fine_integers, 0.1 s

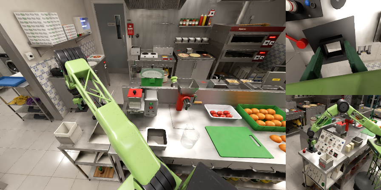R 986 -26 123, 0 0 -100, -74 67 0, 51. Camera 0 131 871, 55 -58 -60, -73 -69 0
98623,-2623,12335,12705,-28728,-46,5090

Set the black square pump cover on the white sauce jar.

96334,-34,17365,12580,-28758,-62,4259
